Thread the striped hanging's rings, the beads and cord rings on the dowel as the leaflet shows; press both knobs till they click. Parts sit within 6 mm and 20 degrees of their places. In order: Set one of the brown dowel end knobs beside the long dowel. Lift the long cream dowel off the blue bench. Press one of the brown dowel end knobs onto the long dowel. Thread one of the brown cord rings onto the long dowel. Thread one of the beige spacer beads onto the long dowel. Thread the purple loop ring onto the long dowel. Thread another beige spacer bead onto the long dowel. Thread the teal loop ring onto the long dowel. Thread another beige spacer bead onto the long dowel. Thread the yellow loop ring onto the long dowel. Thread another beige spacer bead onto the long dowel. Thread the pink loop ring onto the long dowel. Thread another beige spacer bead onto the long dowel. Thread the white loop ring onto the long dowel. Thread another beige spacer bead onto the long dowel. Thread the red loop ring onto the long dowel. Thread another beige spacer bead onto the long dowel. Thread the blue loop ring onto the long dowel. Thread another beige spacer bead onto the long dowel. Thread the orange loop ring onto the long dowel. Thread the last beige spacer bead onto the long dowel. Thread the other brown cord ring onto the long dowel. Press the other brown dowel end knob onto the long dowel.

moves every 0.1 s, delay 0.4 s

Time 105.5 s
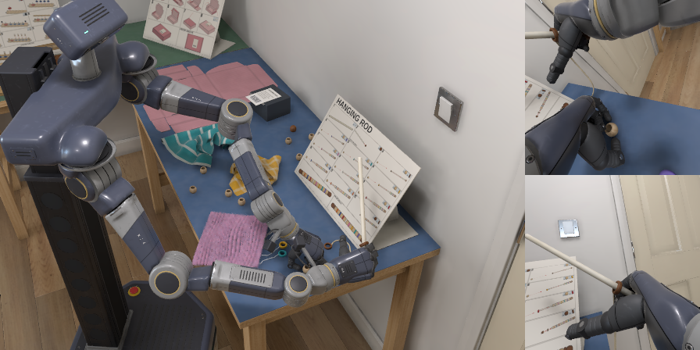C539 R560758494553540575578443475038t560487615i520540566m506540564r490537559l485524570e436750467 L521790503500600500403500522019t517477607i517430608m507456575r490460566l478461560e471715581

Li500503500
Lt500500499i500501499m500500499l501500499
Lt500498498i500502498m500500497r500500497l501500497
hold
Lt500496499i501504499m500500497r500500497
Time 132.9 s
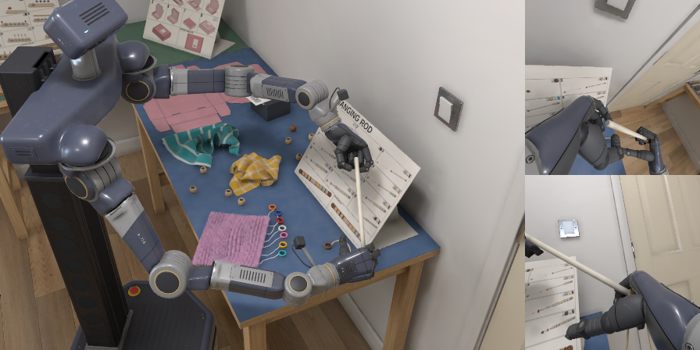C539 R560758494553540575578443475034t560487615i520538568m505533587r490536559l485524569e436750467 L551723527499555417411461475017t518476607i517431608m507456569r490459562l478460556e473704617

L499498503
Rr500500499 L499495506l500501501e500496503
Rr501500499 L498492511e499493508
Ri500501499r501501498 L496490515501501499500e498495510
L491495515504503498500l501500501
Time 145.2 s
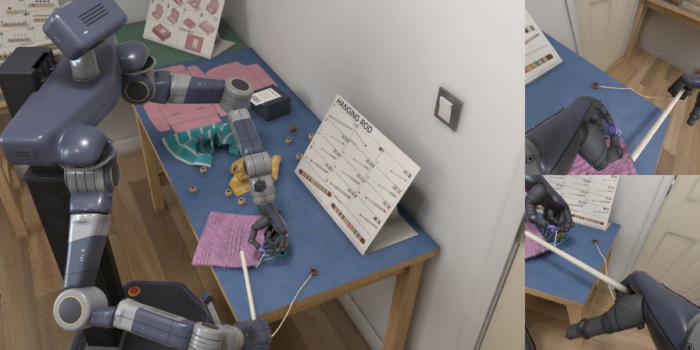C539 R484790450493591541595494531036t560487615i521542562m505533587r490537559l485524569e390746440 L490775507454570445411459521010t517471607i518437608m506455565r490459558l478459552e469719617

R504499497499506500500 L498500504494487511500e493509508
R506499497500509500500 L498500504494488511500
R506499497500509500500 L498500503494488512500
R505499497500507500500 L497500503494487512500
R502499499500504500500 L497500503494487512500
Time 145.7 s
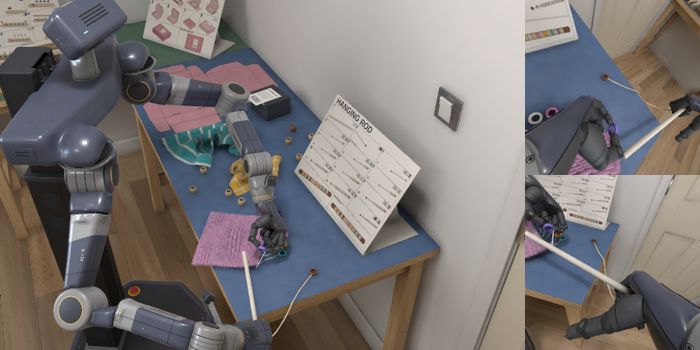C539 R486790449494591540596494528036t560487615i521542562m505533587r490537559l485524569e390746440 L490775508456552427419441506009t518470607i518437608m506455565r490458558l478459552e465725622

L497500504494488512500
L497500504494488511500e490511507
L497500503494488511500e490510506
L497500502494488511500
L497500502495490509500
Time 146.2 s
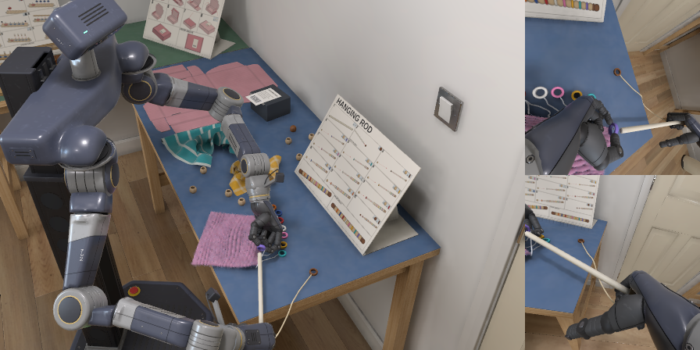C539 R488790448498591541598494517036t560487615i521542562m505533587r490537559l485524569e390747441 L489774509466534412435425497009t518470607i518437609m506455565r490458558l478459552e460732626

L498500502497493506500
L498499502498496504500
hold
hold
hold
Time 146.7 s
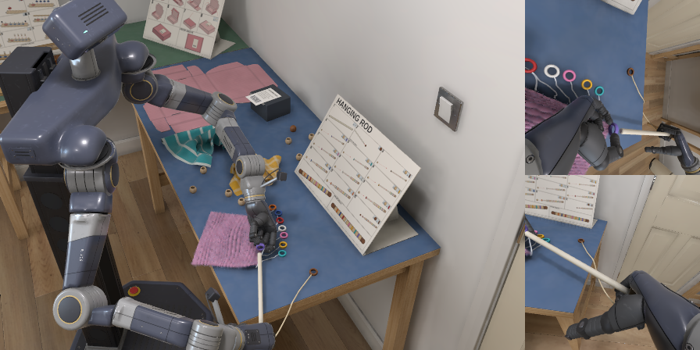C539 R488790448498591541598494517036t560487615i521542562m505533587r490537559l485524569e390747441 L489774509479520404450414493009t518470607i518437609m506455565r490458558l478459552e454738628

hold
Lt499497498
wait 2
L498501498501497499500
L497501496502494499500e502500496
L497500493e504500493
L498500491i501506497e505500491
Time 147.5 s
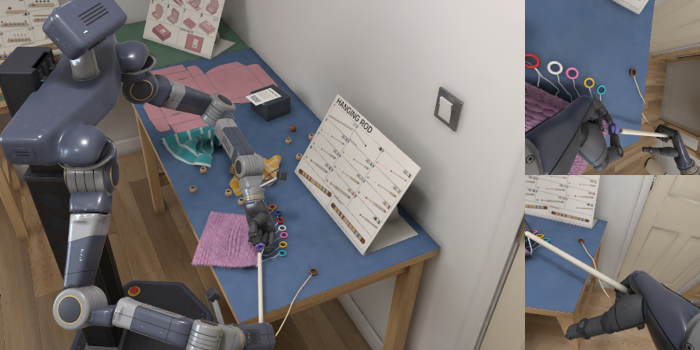C539 R488790448498591541598494517036t560487615i521542562m505533587r490537559l485524569e390747441 L488774509480519404451413493009t518470607i518437609m506455565r490458558l478459552e454738628

L500500490e504501491
L500499491e504500491
L499500492e504500492
L499500492e504500492
L499500492e503500492
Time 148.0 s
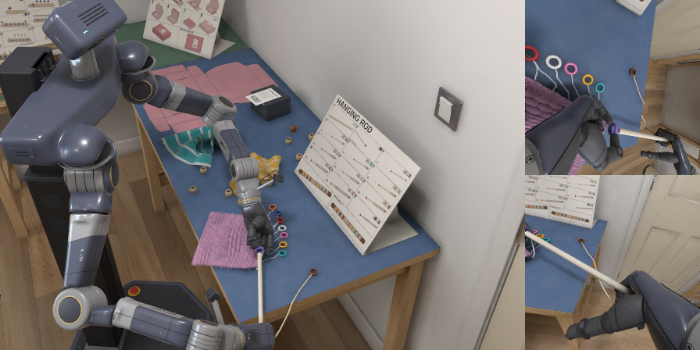C539 R488790448498591541598494517036t560487615i521542562m505533587r490537559l485524569e390747441 L488775506485521403451413489009t518470607i518437608m506455565r490458558l478459552e455738624

L499499492e503500492
Le502500495
hold
hold
L499500501
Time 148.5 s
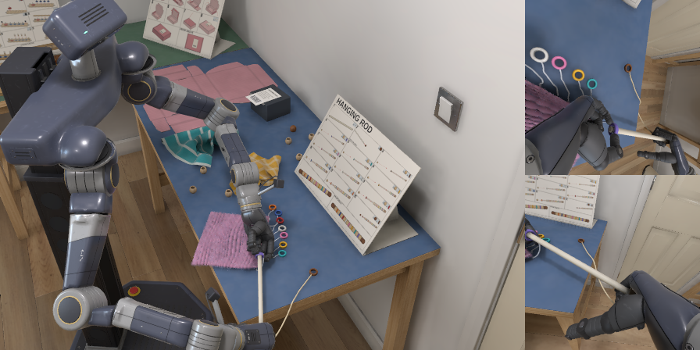C539 R488790448498591541598494517036t560487615i521542562m505533587r490537559l485524569e390747441 L488775500485521403451414489009t518470607i518437608m506455565r490458558l478459552e457738620

Li501506498
Lt500499499i501503498m500501502r500500502l501501501
L499499501t500503500i500497499m500501506r500500504l500501502
Lt499506499i499492499m500500506r500503505l500501504
Lt499507500i499492500m500500506r500502506l500501503
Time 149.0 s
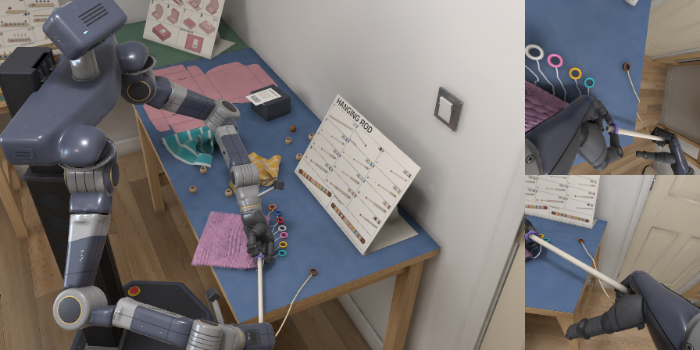C539 R488790448498591541598494517036t560487615i521542562m505533587r490537559l485524569e390748441 L488775500485521403451414489009t518470607i518437608m506455565r490458558l478459552e457739620

Lm500500505
Lt500502500l500500502
Lr500499502l500500502
hold
Ll500500501
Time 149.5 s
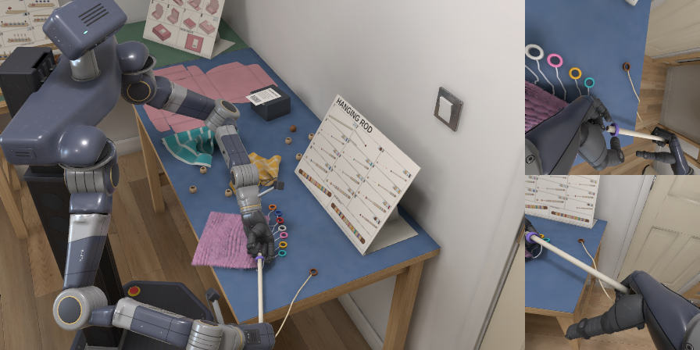C539 R488790448498591541598494517036t560487615i521542562m505533587r490537559l485524569e390748441 L488775500485521403451414489020t517477607i517429608m506456573r490460565l478460556e457739620

L499499503l500500501
L499499512
L499498521501501499500l501501501
L498498524504503497500e499492517
L498499521507505495500e504486513
L498499517511507492500e509483507
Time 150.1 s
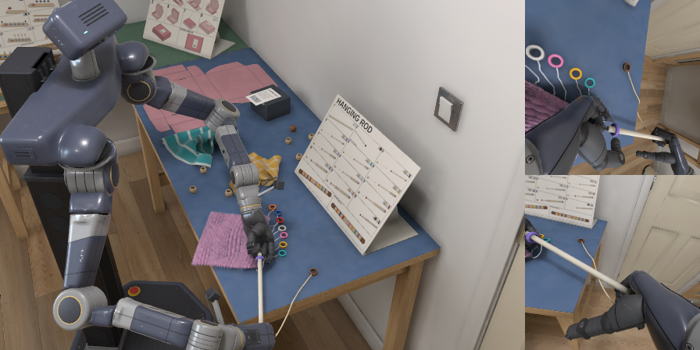C539 R488790448498591541598494517036t560487615i521542562m505533587r490537559l485524569e390748441 L488775502485521403451414489020t517478606i517429608m506456574r490459567l478460559e457739622

L497499515513508491500e512481503
L495500517514509490500e511480504
L495500520514509490500e509480506
L495500525513509490500e506480509
L493501528513509491500e504480511
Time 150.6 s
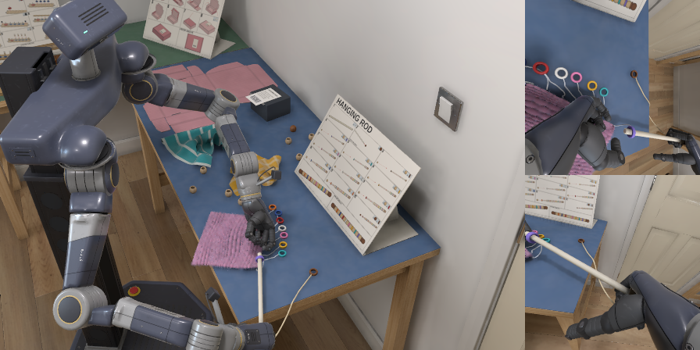C539 R488790448498591541598494517036t560487615i521542562m505533587r490537559l485524569e390748441 L487775512479538410441422481020t517478606i517429608m506456574r490459567l479461559e459732628

L492502529514509491500e503482511
L493502529514509490500e503481510
L493502529514509490500e503480509
L492502529514509490500e502481509
L492502529514509491500e502482508
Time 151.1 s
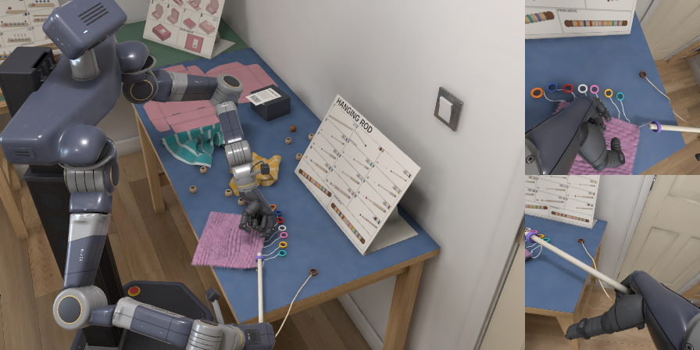C539 R488790448498591541598494517036t560487615i521542562m505533587r490537559l485524569e390747441 L484777526474563427424440474020t517478606i517429608m506456574r490459567l479461559e461721633

L492502529514509491500e502482507
L492502529514509490500e501483506
L492502529514509490500e501483505
L492503529514509491500e501484504
L491504528513509491500e501485502
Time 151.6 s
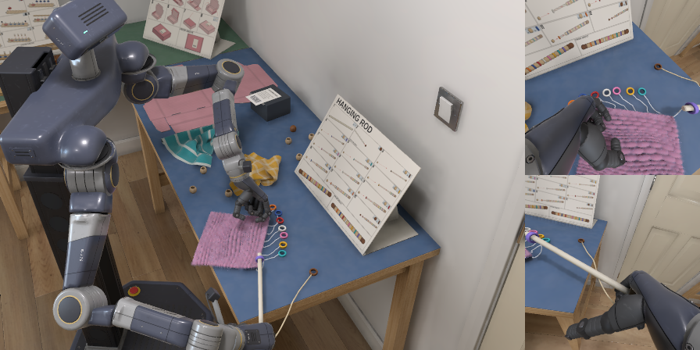C539 R488790448498591541598494517036t560487615i521542562m505533587r490537559l485524569e390748441 L480779543477584451411462475020t517478606i517429608m506456574r490459567l479461559e462711638

L491503528513509490500
L491503529514509490500
L492504528514509491500
L492504525512508492500
L494502519509506494500e502492498
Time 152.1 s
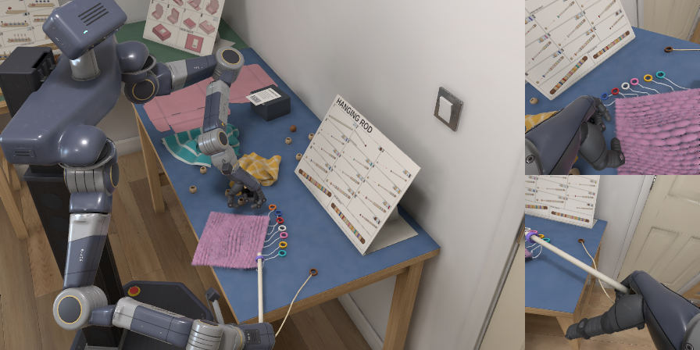C539 R488790448498591541598494517036t560487615i521542562m505533587r490537559l485524569e390747441 L476781559488597478403484484020t517478606i517429608m506456574r490459567l479461559e462703641

L496501513506504496500
L497500507503502498500
L499500502501500499500
hold
L499500500
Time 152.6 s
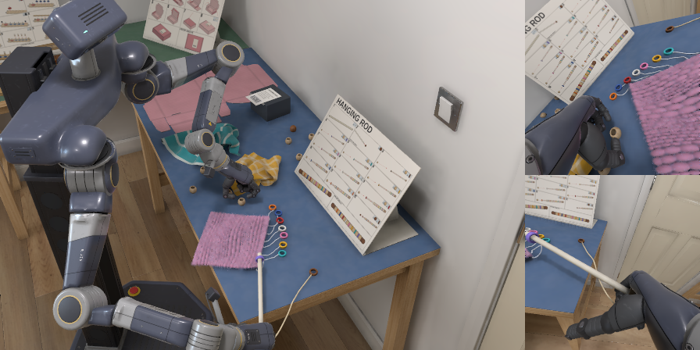C539 R488790448498591541598494517036t560487615i521542562m505533587r490537559l485524569e390747441 L473783572499600498400499496020t517478606i517429608m506456574r490459567l479461559e463699641

hold
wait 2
L500510501
L501519501501501500500
L501518501
L500510501e501505497
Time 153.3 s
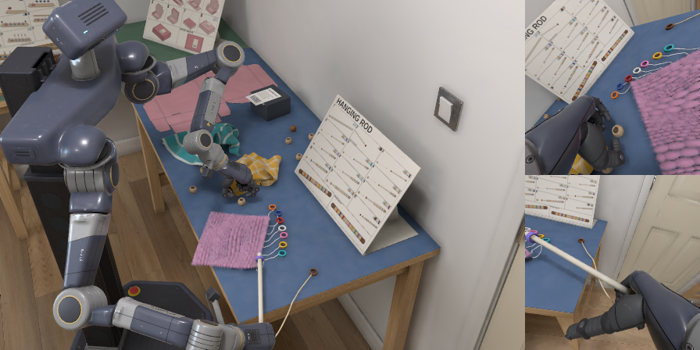C539 R488790448498591541598494517036t560487615i521542562m505533587r490537559l485524569e390747441 L473783572500600499400500496020t517478606i517429608m506456574r490459567l479461559e463699640

L499504501e501501497
hold
hold
hold
Lt500495500i500505500
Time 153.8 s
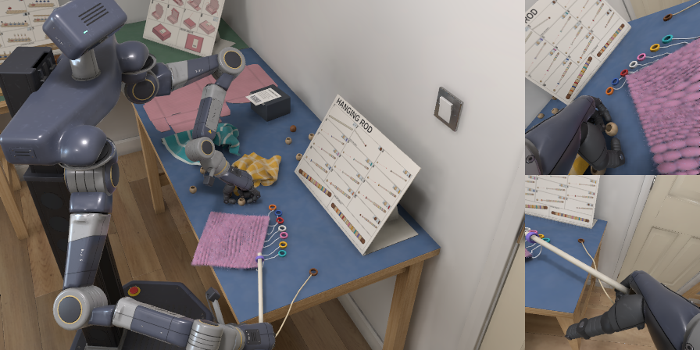C539 R488790448498591541598494517036t560487615i521542562m505533587r490537559l485524569e390747441 L473790572500600500400500497020t517478606i517429608m506456574r490459567l479461559e463703639

hold
Li500505500
Li500505500
Lt500499500i500505500
Lt501498500i501505500
Lt500497500i500503500
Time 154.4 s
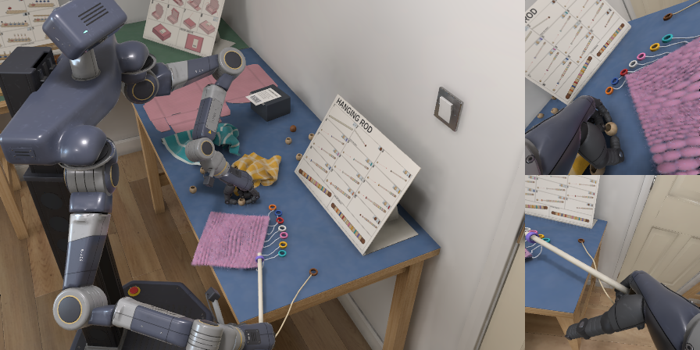C539 R488790448498591541598494517036t560487615i521542562m505533587r490537559l485524569e390747441 L473790572500600500400500497014t517473606i517433608m506456574r490459567l479461559e463703639

Lt500499499i500502499m500500499r500500499
Lt500498499i501503498m500500497r500500497l500500498
hold
Lt501496499i501505498m500500497r500500497l501500497
Lm500500497r499500497
Lt500497499m500500497l501499497
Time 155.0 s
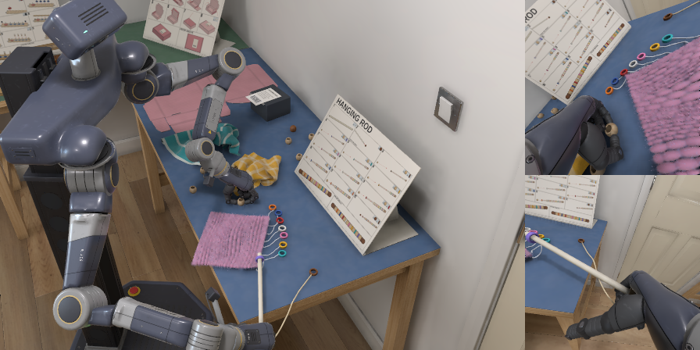C539 R488790448498591541598494517036t560487615i521542562m505533587r490537559l485524569e390747441 L473790572500600500400500497011t517472606i518437608m506456574r490459566l479461559e463703639

Lm500500497r500500497
hold
R500499504 L499497501m500500497r500499497l500500498
R500499511500500499500 L499490501499500500500
R500499516501500499500e497503503 L500483499498499501500
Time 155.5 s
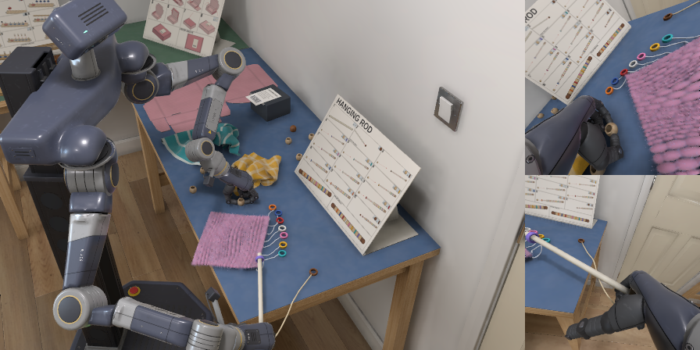C539 R488790448498591541598494517036t560487615i521542562m505533587r490537559l485524569e390747441 L473790572500600500400500497009t518471607i518437608m506456569r490460562l479461555e463703639

R500499516 L501482495496497503500m500499498r500499498l500499499
R499499511 L502486491494495504500
R499499506 L504491488491493506500e497497505
R499500503 L505495485489491508500
R499500502501500499500 L505496484488490509500
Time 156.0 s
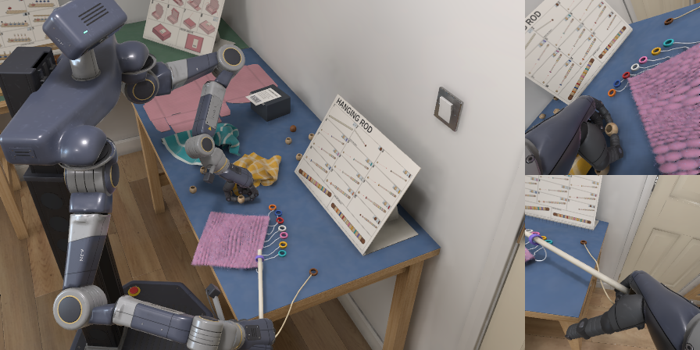C539 R488790453499591542598494517036t560487615i521542562m505533587r490537559l485524569e389749442 L474785572499600498400499495009t518471607i518437608m506456565r490459558l479460553e462700641

L505497483487490509500
L505497483487491509500
L505497484487491509500
R500499500 L505497484487490509500e496509503
L505497484488490509500
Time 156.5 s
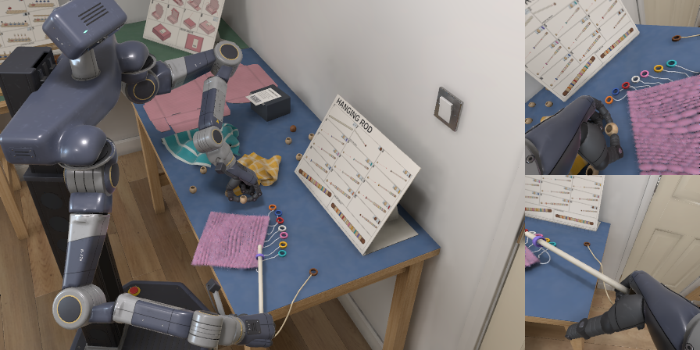C539 R488790455499591542598493517036t560487615i521542562m505533587r490537559l485524569e388749443 L476781563487597478403483482010t518471607i518437608m506455564r490458557l479459552e460702644

L504497483488490509500
L504498483488490509500
L504498484487490509500
L504498484487491509500
R499499501 L504498483487491509500e496514499
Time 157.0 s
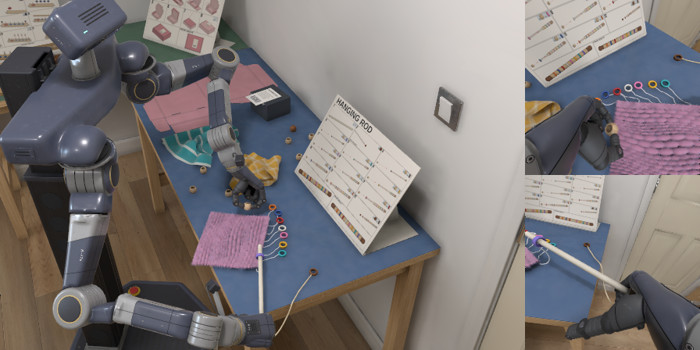C539 R488790455499591543598493517036t560487615i521542562m505533587r490537559l485524569e388749443 L479779553478586453412462471010t518471607i518437608m506455564r490458557l479459552e458708645

L504498483488490509500
L504498483488490509500
L503498483488490508500
L503498484487490508500
L503498484487490509500
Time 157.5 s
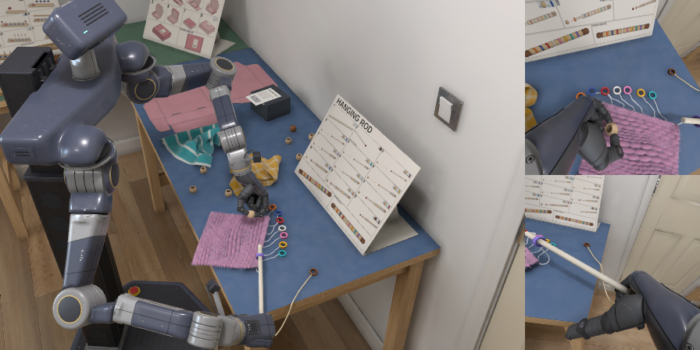C539 R488790455499591542598493517036t560487615i521542562m505533587r490537559l485524569e388749443 L482778542475567430426440468010t518471607i518437608m506455564r490458557l479459552e455717645

L503498483488490509500e495516494
L503499482488491509500e496515493
L503499482488491509500
L503498483487490509500
L503498483487490509500
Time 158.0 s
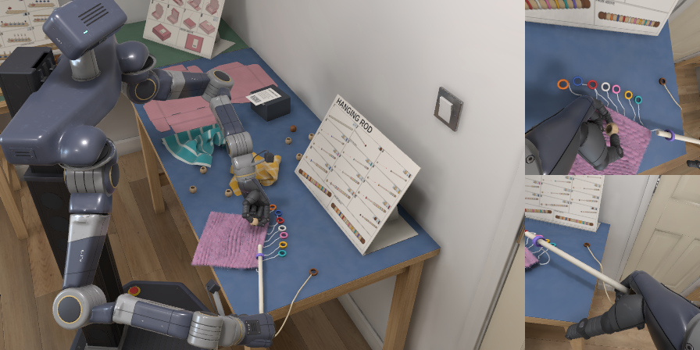C539 R488790455499591542598493517036t560487615i521542562m505533587r490537559l485524569e388749443 L484776532481545413444422472009t518471607i518437608m506455564r490458557l479459552e452727642

L502498483488490508500
L502498483489491508500
L502499485490492507500e494513491
L501499490493494505500t499497498i500504499
L500499495495497503500
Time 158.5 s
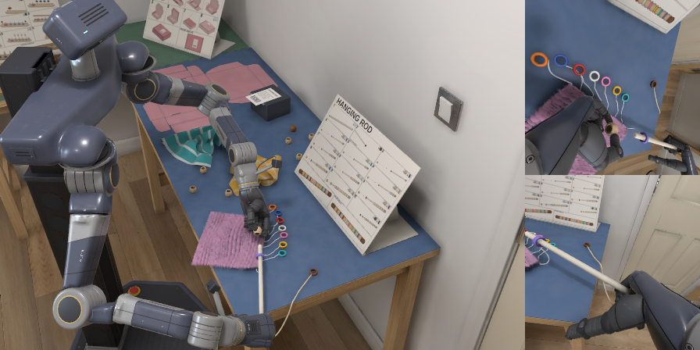C539 R488790455499591542598493517036t560487615i521542562m505533587r490537559l485524569e388749443 L487775522492521402462409484009t518471607i518437608m506455564r490458557l479459552e448738637

L500499498
hold
L499500501500499500500
hold
hold
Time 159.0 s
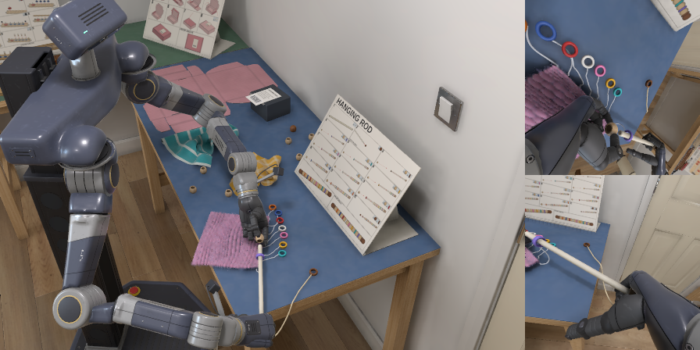C539 R488790455499591543598493517036t560487615i521542562m505533587r490537559l485524569e388749443 L489774515502506400473404494009t517470607i518437608m506455564r490458557l479459552e445743634

L499499501
hold
hold
hold
hold
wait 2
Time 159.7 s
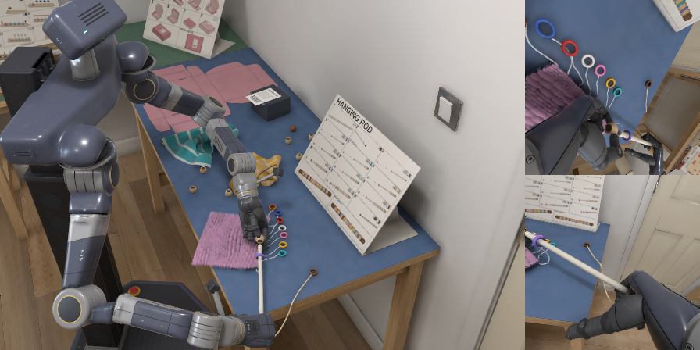C539 R488790455499591543598493517036t560487615i521542562m505533587r490537559l485524569e388749443 L489774515503506400473404493009t517470607i518437609m506455564r490458557l479459552e445743634

hold
L499498499501497500500
L499497498502495500500
L498498494502496499500
L499499492
L499500490e506500492
L499500490e507499492
L499500490
L499500491
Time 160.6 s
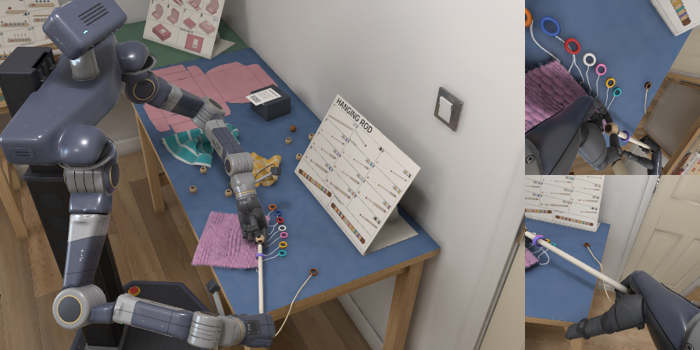C539 R488790455499591543598493517036t560487615i521542562m505533587r490537559l485524569e388749443 L489773513508509401473404490009t517470607i518437609m506455564r490458557l479459552e445745631

L499500491
L499500491
L499500490
L499500491
L499500495
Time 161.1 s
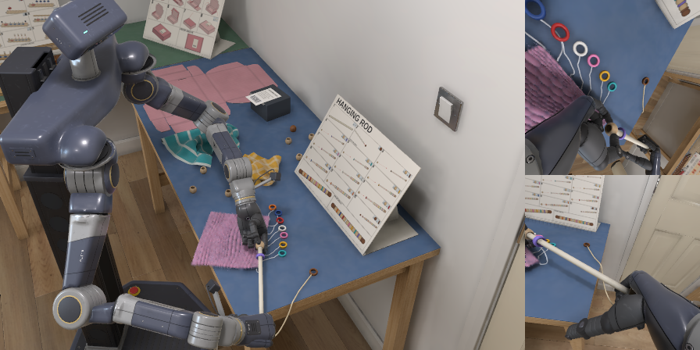C539 R488790455499591543598493517036t560487615i521542562m505533587r490537559l485524569e388749443 L489774508508509401473404489009t517470607i518437609m506455564r490458557l479459552e448745626

hold
hold
hold
hold
hold
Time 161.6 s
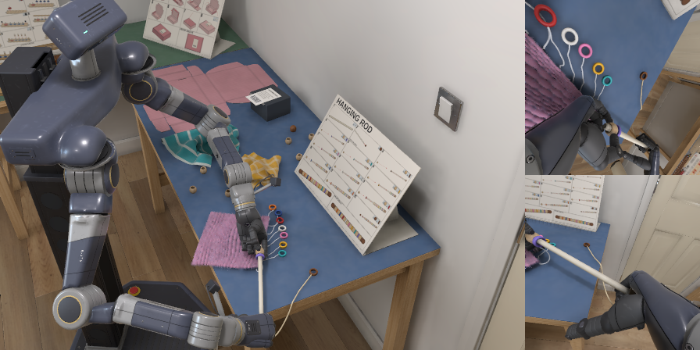C539 R488790455499591543598493517036t560487615i521542562m505533587r490537559l485524569e388749443 L489774503508509401473404489009t517470606i518437609m506455564r490458557l479459552e449746623

hold
hold
Lt500498499
Lt500499499i500502499
Lt500501500i500499500
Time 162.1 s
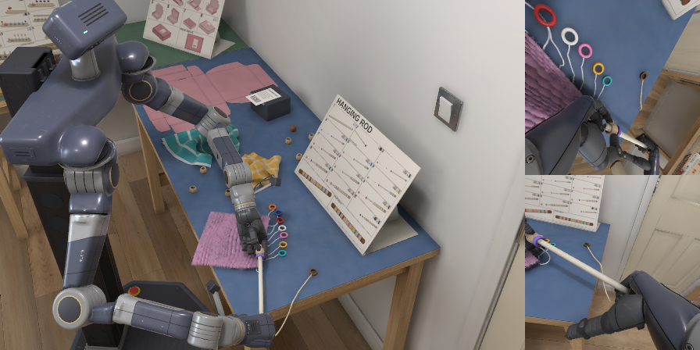C539 R488790455499590543598493517036t560487615i521542562m505533587r490537559l485524569e388749443 L489774503508509401473404489009t517470606i518437609m506455564r490458557l479459552e449746623

Lt500502500i500498500
Lt500504501i500497500
Lt499505500i499496500
Lt499506499i499493499m500501504r500501502l500501502
Lt499503499i499495499m500501507r500503504l501502503
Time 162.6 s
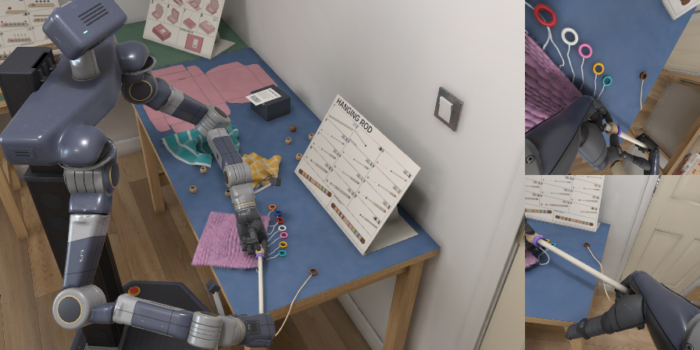C539 R488790455499590543598493517036t560487615i521542562m505533587r490537559l485524569e388749443 L489774503508509401473404489011t517471607i517436609m506455564r490458557l479459552e449746623

Lt500501500m500501507r500501506l500501505
Lm500500506
Li500501500r500499503l500500502
L499499504r500500502l500500502
L499499509m500500501r500500502e499497507
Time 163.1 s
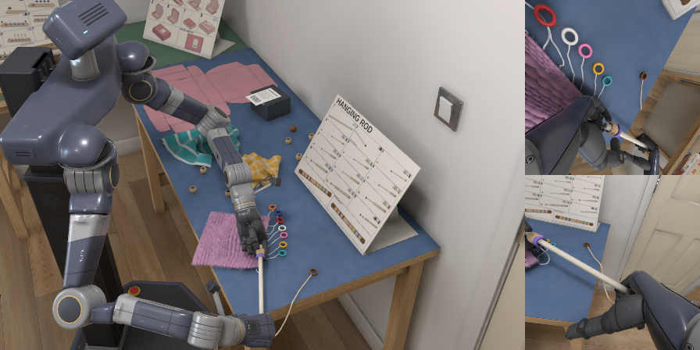C539 R488790455499591543598493517036t560487615i521542562m505533587r490537559l485524569e388749443 L489774503508509401473404489020t516477606i517428608m506456569r490460560l479461554e449746623

L499498515l500500502e498496513
L500498520501500500500m500500501r500500501
L503498520504501500500
L506497516508502499500
L510497511513503498500
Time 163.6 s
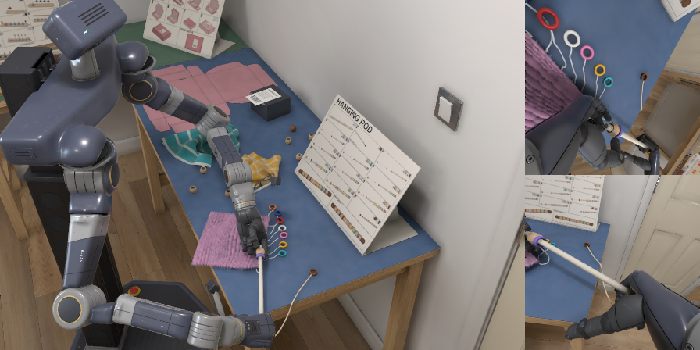C539 R488790455499591543598493517036t560487615i521542562m505533587r490537559l485524569e388749443 L489774506508509401473404489019t516477607i517429608m506456574r490459565l478461559e448745626

R499499501499500501500 L512497507516504498500e527473492
L513496505517504497500e530469487
L513496504518504497500
R498499501 L513497504518504497500
L512497504518504497500
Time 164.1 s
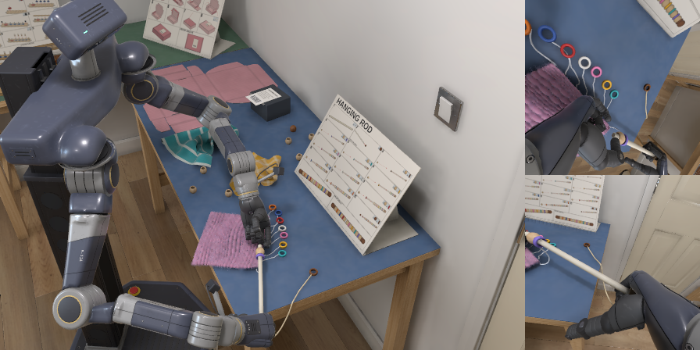C539 R488790455499591542598493517036t560487615i521542562m505533587r490537559l485524569e388749443 L492773514505523403471407476019t516477607i517429608m506456574r490460566l478461559e455737628

L509498503518504497500
L507500501518504498500e517475474
L505502500518504498500e515476472
L502503500518504497500
L501503499517504497500
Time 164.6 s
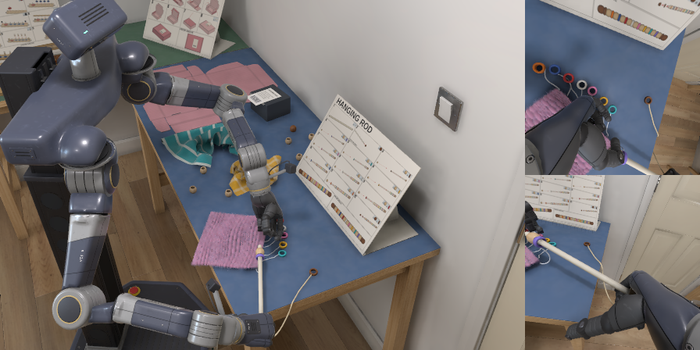C539 R488790455499591542598494517036t560487615i521542562m505533587r490537559l485524569e388749443 L499773517500554416464422449019t516477607i517429608m506456574r490459566l478461559e468722618

L502504499518504497500
L502505500518504497500
L501504499518504497500
L501504499518504497500e500487464
L501505499518504497500
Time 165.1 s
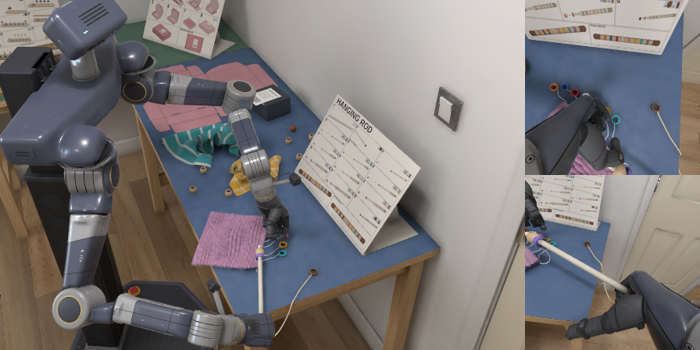C539 R488790455499591542598494517036t560487615i521542562m505533587r490537559l485524569e388749443 L502776517497579439456444430019t516477607i517429608m506456574r490459566l478461559e474712602

L502505499518504497500
L502505499517504497500
L501505499517504497500
L500505499516504498500
L500504500512503498500
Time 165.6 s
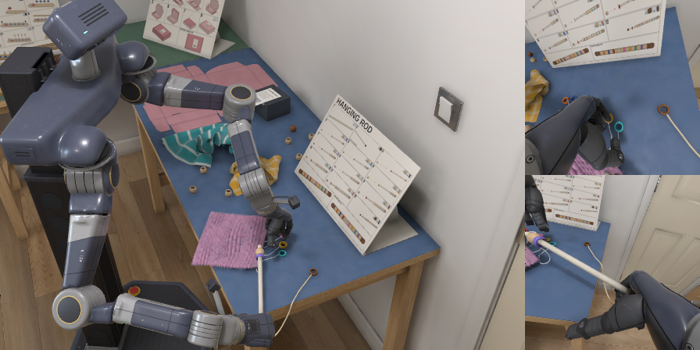C539 R488790455499591542598494517036t560487615i521542562m505533587r490537559l485524569e388749443 L503779517497595470448473419019t516477607i517429608m506456574r490459566l478461559e473707583

L500502501508501498500
L500501501504500499500
hold
L499499501
hold
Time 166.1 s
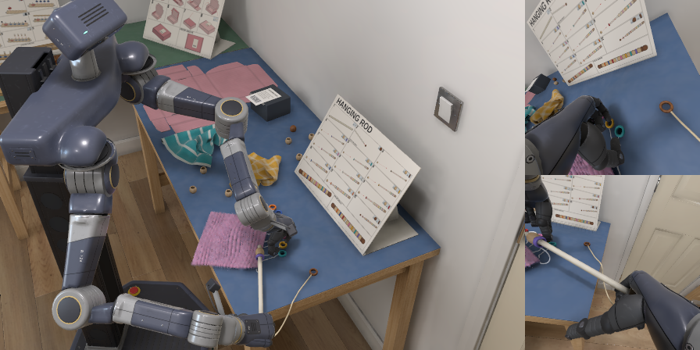C539 R488790455499591542598494517036t560487615i521542562m505533587r490537559l485524569e388749443 L504782518499600497442497418019t516477607i517429608m506456574r490459566l478461559e468708568

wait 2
L499508502500501500500
L499516503
L499517503
L499512502500500499500
L499508502e498501495
